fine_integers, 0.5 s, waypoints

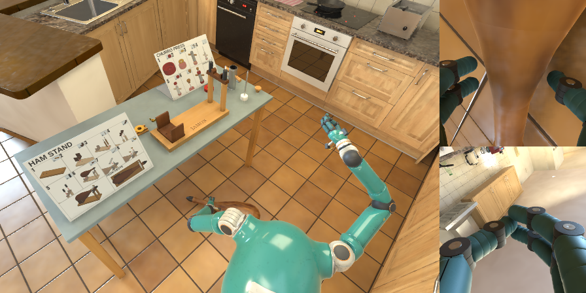R 669 -27 1030, 82 57 11, -57 76 30, 0, tips 0 -4 145, 12 4 146, -12 4 146. L 522 491 55, 59 17 -79, -79 -8 -61, 70, tips 0 44 146, 12 -43 147, -12 -43 146. Base. Camera -343 161 1788, 63 21 -75, 37 -93 5
66854,-2684,102968,-2200,14865,7436,0,0,-416,14475,1151,382,14648,-1151,433,14619,52224,49114,5506,-19234,16687,-4744,6970,0,4396,14555,1151,-4278,14668,-1151,-4290,14650,0,0,0

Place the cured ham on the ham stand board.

66856,-2698,102981,-2199,14866,7436,0,0,-232,14462,1152,279,14615,-1151,309,14610,52233,49112,5521,-19233,16683,-4735,5274,0,3486,14558,1151,-3386,14669,-1152,-3397,14651,6,-8,1
